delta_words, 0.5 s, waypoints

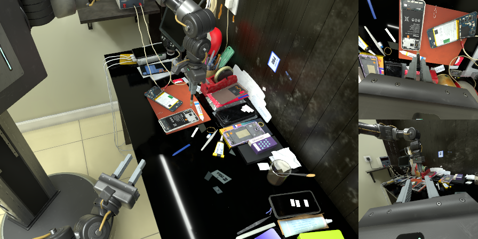R -101 685 438, 43 -11 90, 90 -5 -43, 34. L 80 755 822, 0 100 0, -35 0 94, 9. Camera 879, 3 75 66, 100 -4 0

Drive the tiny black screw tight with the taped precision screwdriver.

R right 0 tipaway 0 L left 3 down 6 near 1 close 9
